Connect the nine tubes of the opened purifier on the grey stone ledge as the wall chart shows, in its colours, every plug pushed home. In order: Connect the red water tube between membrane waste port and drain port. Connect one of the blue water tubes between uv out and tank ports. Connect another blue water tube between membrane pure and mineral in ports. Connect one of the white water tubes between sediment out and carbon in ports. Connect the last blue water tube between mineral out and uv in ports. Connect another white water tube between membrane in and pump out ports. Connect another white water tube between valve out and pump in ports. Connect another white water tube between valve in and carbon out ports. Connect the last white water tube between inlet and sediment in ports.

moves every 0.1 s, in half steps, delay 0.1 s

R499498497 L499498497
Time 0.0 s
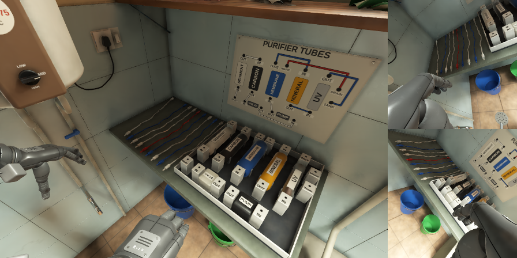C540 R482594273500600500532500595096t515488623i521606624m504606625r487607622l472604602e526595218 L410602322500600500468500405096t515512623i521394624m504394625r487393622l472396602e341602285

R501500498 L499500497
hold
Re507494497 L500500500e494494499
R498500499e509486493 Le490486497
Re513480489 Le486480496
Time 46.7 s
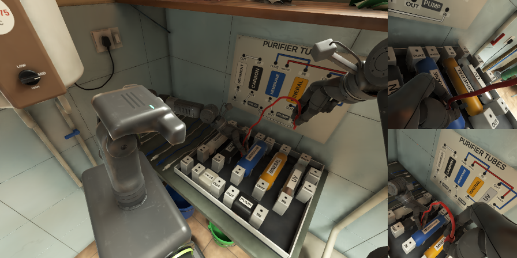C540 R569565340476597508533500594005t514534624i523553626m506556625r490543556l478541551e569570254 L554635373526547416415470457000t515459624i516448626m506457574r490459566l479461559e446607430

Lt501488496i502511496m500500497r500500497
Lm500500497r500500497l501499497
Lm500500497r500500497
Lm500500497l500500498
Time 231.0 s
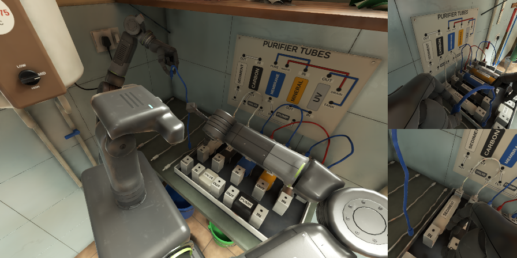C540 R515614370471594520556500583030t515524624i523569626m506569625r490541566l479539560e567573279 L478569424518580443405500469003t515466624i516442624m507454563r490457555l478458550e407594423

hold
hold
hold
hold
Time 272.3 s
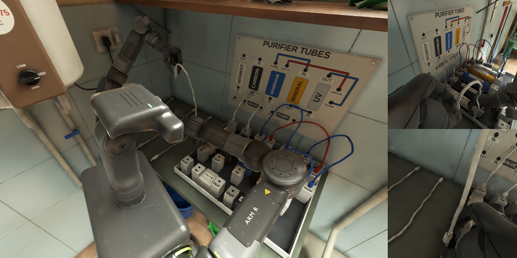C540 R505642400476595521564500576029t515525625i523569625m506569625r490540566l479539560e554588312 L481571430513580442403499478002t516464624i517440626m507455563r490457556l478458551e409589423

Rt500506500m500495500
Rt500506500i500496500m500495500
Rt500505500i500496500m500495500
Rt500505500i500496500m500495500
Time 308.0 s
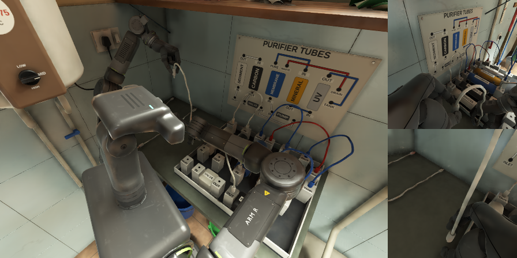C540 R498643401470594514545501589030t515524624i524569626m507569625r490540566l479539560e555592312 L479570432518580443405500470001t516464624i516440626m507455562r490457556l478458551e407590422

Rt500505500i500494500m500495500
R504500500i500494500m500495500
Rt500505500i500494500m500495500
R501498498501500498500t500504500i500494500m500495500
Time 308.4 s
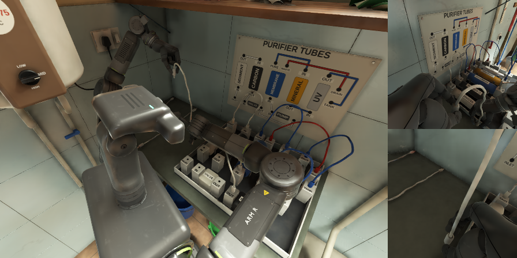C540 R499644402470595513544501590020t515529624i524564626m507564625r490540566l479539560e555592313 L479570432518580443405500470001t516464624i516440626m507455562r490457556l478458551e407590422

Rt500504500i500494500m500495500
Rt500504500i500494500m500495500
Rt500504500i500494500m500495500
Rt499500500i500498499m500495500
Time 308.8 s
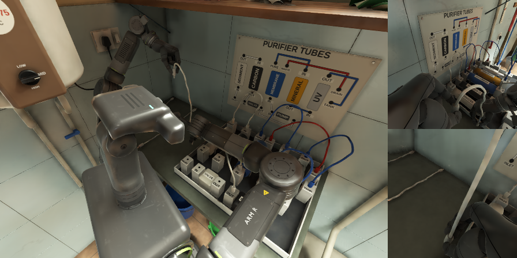C540 R499644402471595513544501590010t515533625i524557626m507558625r490540566l479539560e555592313 L479570432518580443405500470001t516464624i516439626m507455562r490457556l478458551e407590422

Rm500494500
Rt501509497i499495498m499497498r500500499l500500499
Rt502517495i498492498m499496497r500500497l501500497
Rt502517495
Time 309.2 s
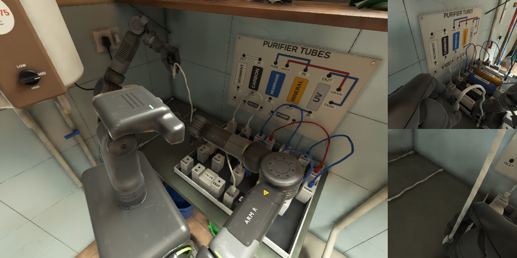C540 R499644402471595513544501590008t515532625i524555625m506555626r490540566l478539559e555592313 L479570432518580443405500470001t516464624i516439626m507455562r490457556l478458551e407590422

Rr500500497l501501497
Ri498490497m500495497r500500497l501501497
Ri498490496m500494497
Rr500500497l500500498
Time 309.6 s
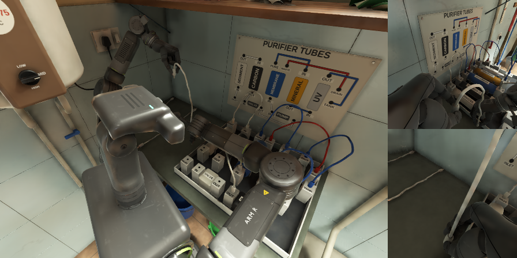C540 R499644402471595513544501590006t515535624i525555626m506556625r490540561l479540555e555592313 L479570432518580443405500470001t516464624i516439626m507455562r490457556l478458551e407590422

Rr500501497l500500498
Rt503515495l500500498
Rr500501497l500501498
Rt503516495i497490497
Rm500493497r500501498l500501499
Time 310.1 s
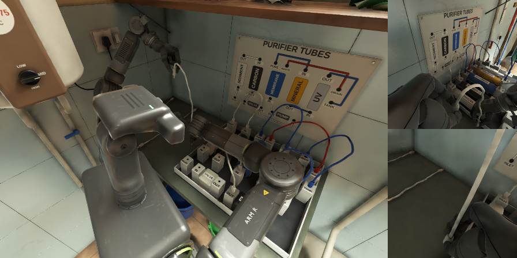C540 R499644402471595513544501590006t514535624i525555626m506556625r490541558l479540553e555592313 L479570432518580443405500470001t516464624i516439626m507455562r490457556l478458551e407590422

Ri497489496l500501499
Rr500501499
Rt503517494m499493496r499501499
hold
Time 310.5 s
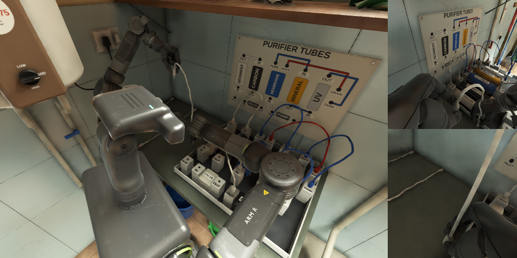C540 R499644402471595513544501590006t514535624i525555626m507556625r490542556l478542551e555592313 L479570432518580443405500470001t516464624i516439626m507455562r490457556l478458551e407590422

Lt500487496i502516495
Rt504518493i497489495
Rm500492496
Ri496488495
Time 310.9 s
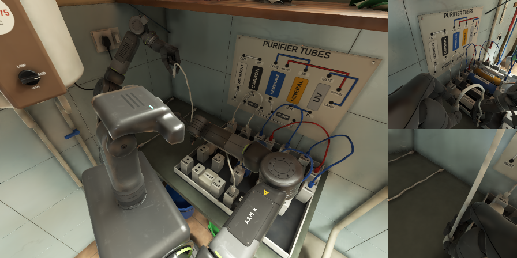C540 R499644402471595513544501590005t514535624i525555626m506556625r489543556l478542551e555592313 L479570432518580443405500470002t515464624i515440626m507455562r490457556l478458551e407590422

hold
hold
hold
hold
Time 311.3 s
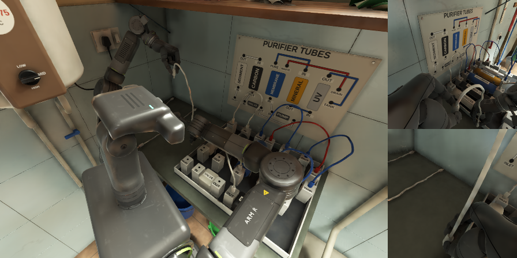C540 R499644402471595513544501590006t515535624i524556626m507556625r489543556l478542551e555592313 L479570432518580443405500470002t515464624i515440626m507455562r490457556l478458551e407590422

hold
hold
hold
hold
hold
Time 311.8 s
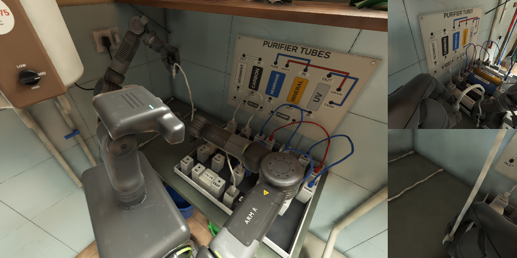C540 R499644402471595513544501590006t515535624i524556626m507556625r489543556l478542551e555592313 L479570432518580443405500470002t515464624i515440626m507455562r490457556l478458551e407590422

R501484494 L503492490500502500500
R503466490 L510486483
R507438488502498501500 L520482467500506500500
R512416484 L530482453501508498500
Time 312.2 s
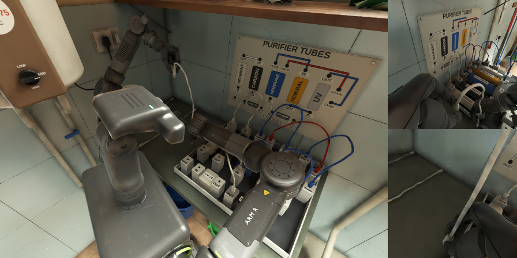C540 R500641402471595513544501590006t515535624i524556626m507556625r489543556l478542551e555591312 L480570431518580443404500470002t515464624i515440626m507455562r490457556l478458551e407589422

R514394480 L537488438501510498500
R516386477501498498500e493424465 L539496430503508499500
R517384471501496498500e494424459 L539504428503510499500
R523386462e499434455 L538510425501510498500
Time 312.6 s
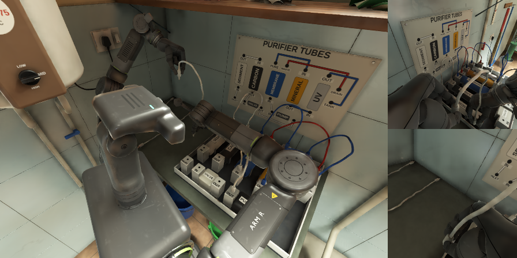C540 R502624399471595514543500590006t515535624i524556626m507556625r489543556l478542551e556582307 L486568422515581443403501476002t515465624i515440626m507455562r490457556l478458551e409588422

R530392453501496498500 L536516424500510500500t501482494i503518493
R538394448 L538520425500510500500t501485495i503515494
R541402439 L538522425501510498500
R544408433502498501500 L537526427501510498500
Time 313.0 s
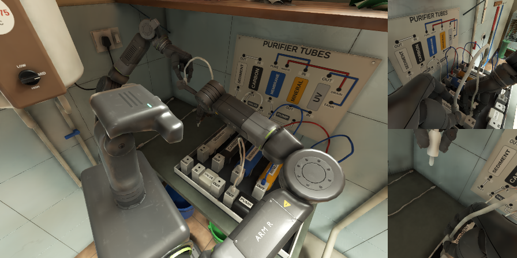C540 R508603391472595514541499591006t515535624i524556626m507556625r489543556l478542551e557571297 L493571408511581443402501482002t515465624i516441626m507455562r490457556l478458551e410587423

R547416426500496500500 L536528428501510498500e504498500
R552422421501496498500 L535528430502510501500
R556434415e528500433 L533530429503510499500
R559442409501498498500 L533534429501510498500
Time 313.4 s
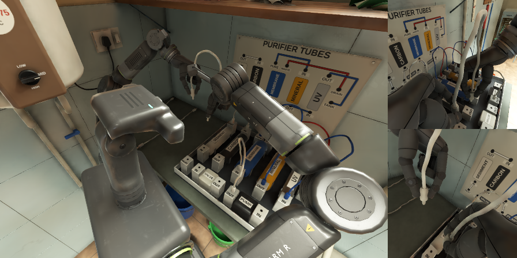C540 R517587378471595514539498592006t515535624i524556626m507556625r489543556l478542551e562568285 L500576395508582443401502489002t515465624i517440625m507455562r490457556l478458551e412587423

R561456406500496500500 L532538431501510498500t502485495
R562466404 L533538433500510500500
R564482401500496500500 L532540435502510501500
R567494400 L532542435503510499500i502514495
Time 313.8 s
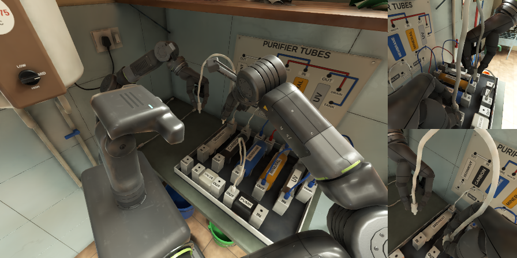C540 R530577358472595515538497593006t515535624i524556626m507556625r489543556l478542551e569571266 L507584380503582443400502497002t515465624i517441625m507455562r490457556l478458551e417586424

R567510400501496498500 L529546436501510498500e522492502
R563522402 L528548438501510498500i501514495
R558540407e517556401 L526552441501510498500
R555552412500498500500e511562399 L526556445503508499500
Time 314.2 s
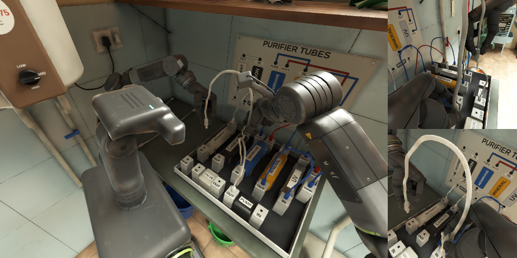C540 R541579342472595515536496593006t515535624i524556626m507556625r489543556l478542551e573578252 L512592370500583444400502503002t515465624i516441625m507455562r490457556l478458551e420585424

R552568421500496500500e504566400 L525560447501510498500
R547580430 L523562451500510500500
R540590440501496498500 L519564456500510500500
R533600450 L516568461503510499500
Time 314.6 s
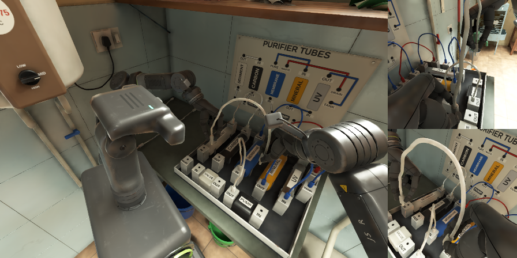C540 R551591327472595515534495594006t515535624i524556626m507556625r489543556l478542551e574590234 L517604360497583445400503509002t515465624i516440625m507455562r490457556l478458551e427584425

R524606461 L512572468503510499500
R518608469500498500500 L511574474501510498500e530512504
R513604478500496500500 L508572479501508498500
R511596481 L506564482501508498500
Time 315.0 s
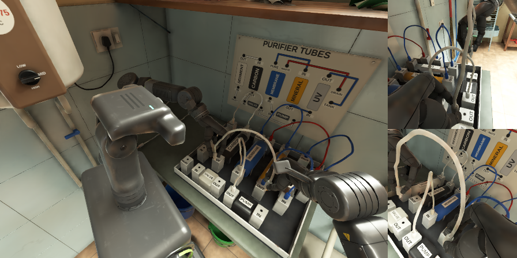C540 R556611319472595515533494594006t515535624i524556626m507556625r489543556l478542551e571603219 L520618354493584446401502516002t515465624i516440625m507455562r490457556l478458551e433586426

R508574486501498498500 L503550488
R505550491 L502532492500504500500
R502524497 L499516497
L498506499
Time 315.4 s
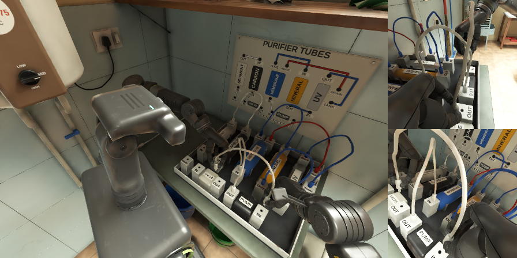C540 R558627316472595516531494595006t515535624i524556626m507556625r489543556l478542551e567610212 L521628351492584446402503520002t515465624i516440625m507455562r490457556l478458551e437589427

hold
hold
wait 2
R497498501 L499498502
R496498502 L498498503
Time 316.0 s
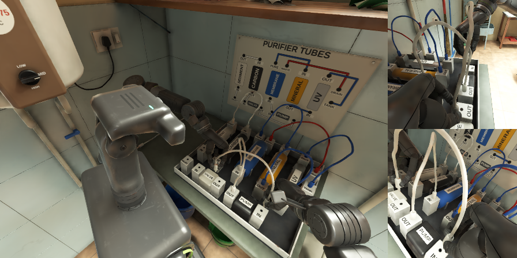C540 R558628316472595516531494595006t515535624i524556626m507556625r489543556l478542551e567610211 L521629351491584446402503520002t516465624i516440625m507455562r490457556l478458551e437589427

hold
hold
hold
hold
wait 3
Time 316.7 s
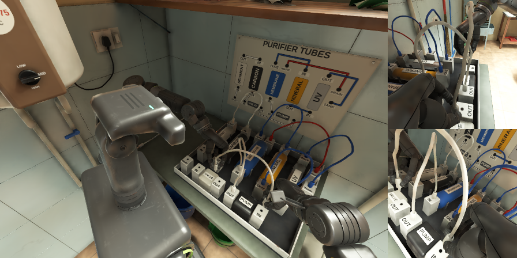C540 R558628316472595516531494595006t515535624i524556626m507556625r489543556l478542551e567610212 L521629351491584446402503520002t516465624i516440625m507455562r490457556l478458551e437590427

hold
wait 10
Lt501484494i502513496
Rt503517494m499492496
hold
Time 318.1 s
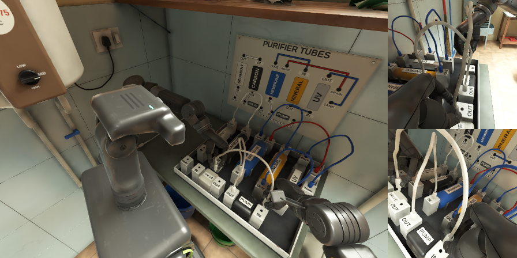C540 R558628316472595516531494595006t515535624i524556626m507556625r489543556l478542551e567610212 L521629351491584446402503520002t516465624i516440625m507455562r490457556l478458551e437590427

hold
Li503515495
hold
hold
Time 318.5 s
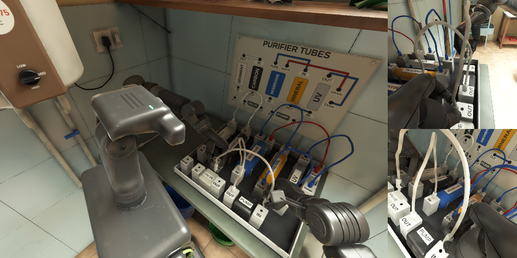C540 R558628316472595516531494595006t515535624i524556626m506556625r489543556l478542551e567610212 L521629351491584446402503520001t516464624i516439626m507455562r490457556l478458551e437590427

hold
hold
hold
hold
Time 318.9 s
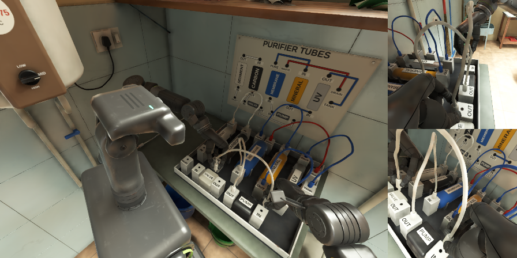C540 R558628316472595516531494595006t515535624i524556626m506556625r489543556l478542551e567610212 L521629351491584446402503520001t516463624i517439626m507455562r490457556l478458551e437590427

hold
hold
hold
hold
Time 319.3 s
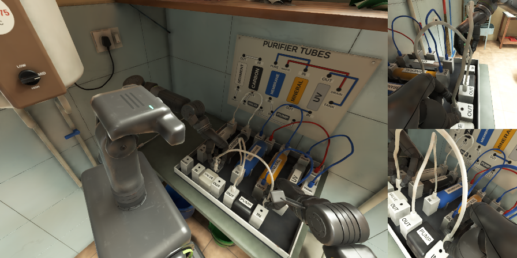C540 R558628316472595516531494595006t515535624i524556626m506556625r489543556l478542551e567610212 L521629351491584446402503520001t515463624i517439626m507455562r490457556l478458551e437590427

hold
hold
hold
hold
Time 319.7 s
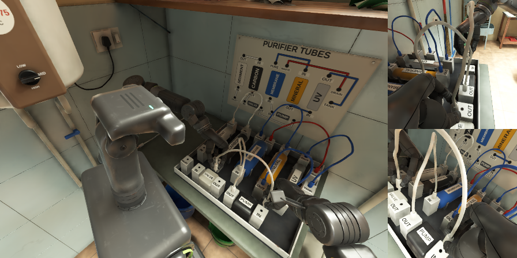C540 R558628316472595516531494595006t515535624i524556626m506556625r489543556l478542551e567610212 L521629351491584446402503520001t515463624i517439626m507455562r490457556l478458551e437590427

hold
hold
hold
hold
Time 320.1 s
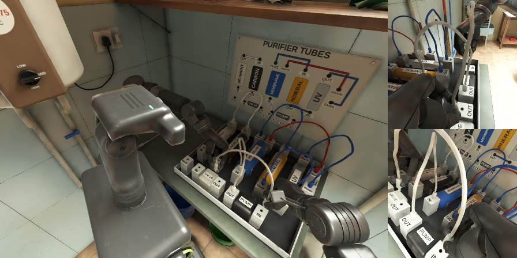C540 R558628316472595516531494595006t515535624i524556626m506556625r489543556l478542551e567610212 L521629351491584446402503520001t515463624i517439626m507455562r490457556l478458551e437590427

Lt502486495
hold
hold
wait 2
R497504498501500498500 L502504492502500501500
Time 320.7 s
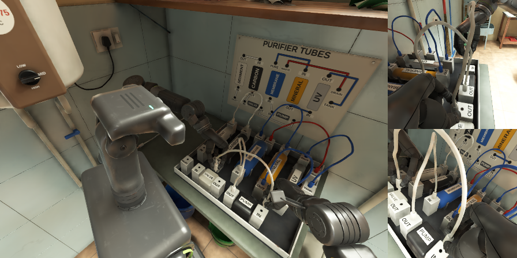C540 R558628316472595516531494595006t515535624i524556626m506556625r489543556l478542551e567610212 L521629351491584446402503520001t515463624i517439626m507455562r490457556l478458551e437590427

R495512497503500495500 L508510484
R494522494502500492500 L513516475502500504500
R492524493502500492500 L516518470
R494520494501500494500 L515520472502500504500e538478490
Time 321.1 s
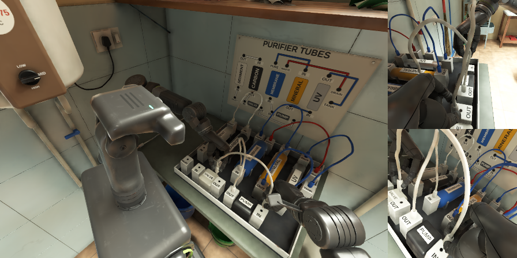C540 R558630316475595517531492595006t515535624i524556626m506556625r489543556l478542551e566611210 L522631349490584447402502520001t515463624i517439626m507455562r490457556l478458551e440588427

R497512498 L512518477t503486496
R498510499 L505516487
R497510501 L500514496
R497510501 L499514502
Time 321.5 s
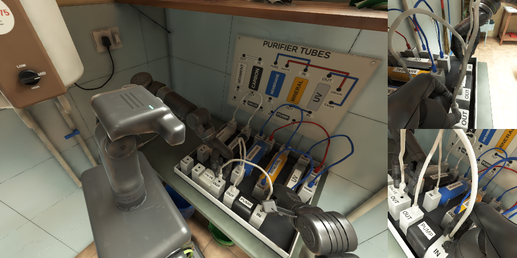C540 R557634315477596517531490595006t515535624i524556626m506556625r489543556l478542551e565611208 L525634344489585448402500520001t516464624i517439626m507455562r490457556l478458551e447585425

R499510502 L499514502
R499510502 L499514502
R498510499 L498512499
R498508499 Lt501483493i502518493
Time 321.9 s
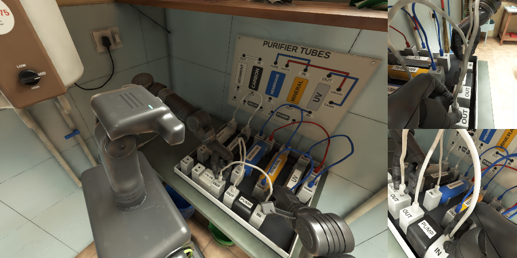C540 R557635315478596518531490595006t515535624i524556626m506556625r489543556l478542551e565612208 L525637344489585448402500520001t517464625i517440626m507455562r490457556l478458551e447587426

Lt501479492i502521492
Lt501477490i503524490
L497502501t502474488i505526489
Lt502471486i505529486
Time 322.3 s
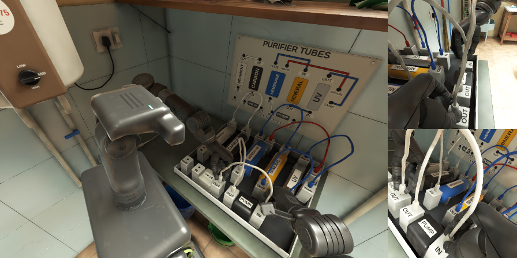C540 R557636315478596518531490595006t515535624i524556626m506556625r489543556l478542551e564612208 L525638344489585448402500520001t517464624i516440626m507455562r490457556l478458551e447587426

Lt503470486i502530485
R498504499t503523491i497484493m499489494 L500502500t503472487
R497508501t503526490i497483493m499488494 L499508502t504472487i505529486
R497512501 L499514502
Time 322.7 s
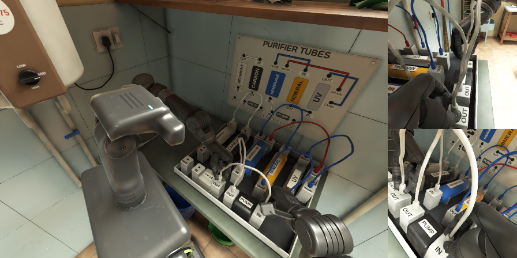C540 R557637315478596518531490595006t515535624i524555626m506556625r489543556l478542551e564612207 L525638344489585448402500520000t516463624i516440626m507455562r490457556l478458551e447587426

R499516502i495486494 L498518503
R500520500 L498522503t502473487i505528487
R500524500 L498524503
R499528502t506525490i496485493m499487493 L498528503
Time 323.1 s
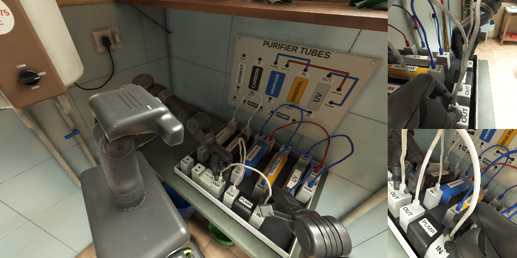C540 R557637315478596518531489594004t513536624i525554626m507556625r489543556l478542551e564612207 L525639344490585448402501520000t518463624i516440625m507455562r490457556l478458551e447588426

R499526502 L501526503
R499526502t505527489 L501526503
R499526502
L498524503
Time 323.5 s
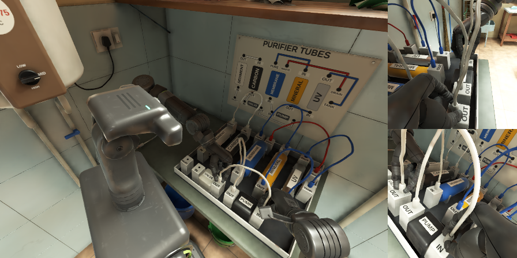C540 R557639315478596518531489594002t514537623i526551624m507558625r489543556l478542551e564613207 L525640344491585447402502520000t519464624i517441625m507455562r490457556l478458551e448589426

hold
Lt499473488
hold
R500514504 L500516504
R500506504 L500508504
R500502504 L500502504
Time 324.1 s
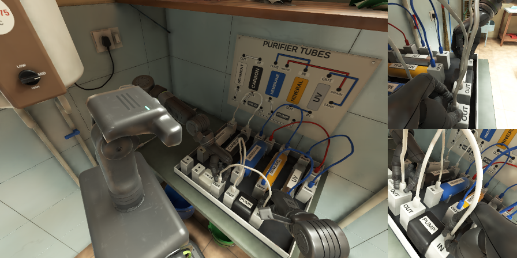C540 R557639314478596518531489594002t514538623i527552624m507558625r489543556l478542551e564613207 L525641344490584447402502520000t519463624i517441625m507455562r490457556l478458551e448589426

R500496504t504520492i494490496m498488494 L498500503t499478491i503522490
Rt501508498i498496499m499495498 L498500503t500491497i501509497
Rt501499500i501500500m501500500 Lt501500500i501500500
Rt501498500i501501500m501501500 Lt501501500i501499500
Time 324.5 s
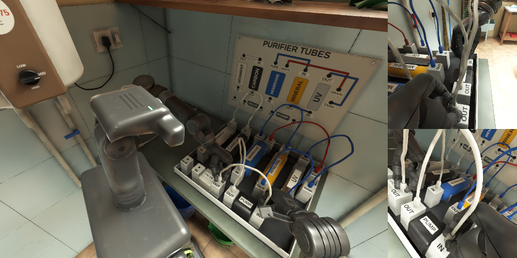C540 R557639315478596517531490595003t513537623i526552625m506558626r489543556l478542551e564613207 L525640344489585448402500520001t518464624i516440625m507455562r490457556l478458551e448589426

Rt501498500i501502500m501502500 Lt501502500i500499500
Rt500499500i500503500m500503500 Lt500502500i500499500
Rt500496500i501507500m500506500r500500501l500500501 L499498502t499505500i500496500m500500501r500500501l500500501
Rt501488500i500515499m500510499r500500503l501498503 Lt497507500i499494499m500501506r500501502l500502504
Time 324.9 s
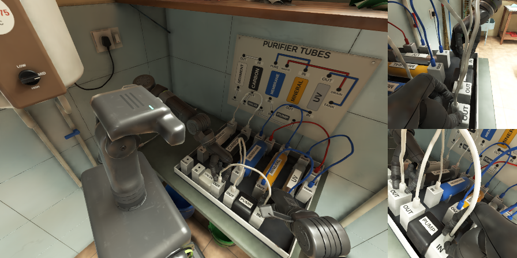C540 R557639315478596517531490595008t514534624i527554625m507560626r489543556l478542551e564613207 L525640345489585448402500520005t520466624i517438626m507455562r490457556l478458551e448588426

Rt502486500i498513500r500499503l501497504 Li499494499m500500507r500502506l500501503
Rt501492501m499505500r500498506l501497504 Lt497503500i499498500m500500506r500501504l501502505
Rt500499501i497503501r500499504l500499505 Lm499500506l500500503
Rr500500504 Li499501500m499501505r500500502l500500503
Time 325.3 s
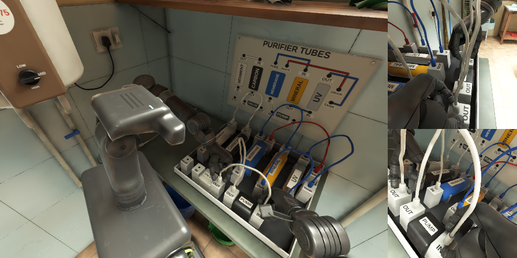C540 R557639315477596517531490595032t515522624i526568625m507570625r490541560l479539555e564613207 L525640345489585448402500520014t517473624i516432625m507456569r490459561l478460555e448588426

R500496500t500502500r500500502l500501503 Lt499500500i499501500l500500502
R503488499m500499500r500500502e499490497 L500492507r500500502
R508476498r500500502l501500501 L503484518r500500502l501500501
R517460494r500500502 L506474536r500500502l501500501
